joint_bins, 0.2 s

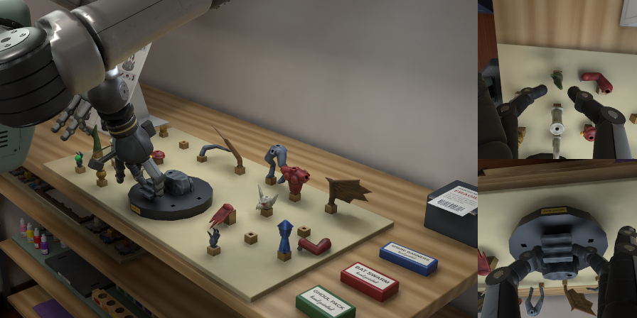R joints 109 2 -117 126 -69 -17 121, 411 -5 64, 35 0 -94, 0 100 0, 35, tips 0 -27 144, 23 87 141, 0 25 146, -23 85 143. L joints 117 46 -128 116 -75 5 -25, 470 312 95, -1 17 -99, 100 0 -1, 28, tips 0 24 145, 23 -100 131, 0 -22 146, -23 -100 131. Torso joints 713. Base. Camera -264 -1044 638, 61 69 -39, 75 -66 0

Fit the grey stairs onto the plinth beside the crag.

126 128 126 127 129 126 128 41 128 128 128 128 128 128 128 128 128 128 128 128 128 128 128 128 128 128 128 58 128 128 128 128 128 128 128 128 128 128 128 128 128 128 128 128
